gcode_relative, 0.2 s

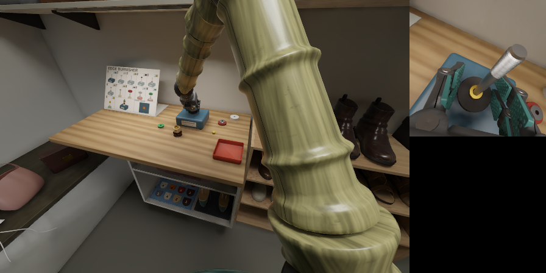R 916 -355 108, 58 -40 -71, -56 -83 1, 54. Head -27 36. Camera 128 -40 502, 72 -36 -59, -45 -89 0

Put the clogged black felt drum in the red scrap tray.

G91 G1 X-0.2 Y-0.3 Z11.0 A0.0 B0.0 C0.0 S48.4
